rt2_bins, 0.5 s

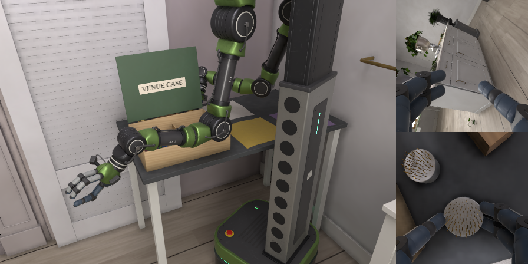R 500 13 22, 15 22 -96, 75 -66 -3, 43, tips 0 -29 145, 12 31 147, -12 30 146. L 192 843 145, 3 98 -21, 31 -21 -93, 44, tips 0 31 146, 12 -30 147, -12 -30 146. Base. Camera -565 1084 715, 62 -63 -46, -73 -68 -4

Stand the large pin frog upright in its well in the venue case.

0 131 124 140 128 128 127 198 128 128 128 128 128 128 128 128 128 128 128 128 128 128 128 165 128 128 128 128 128 128 128 128 128 128 128 128
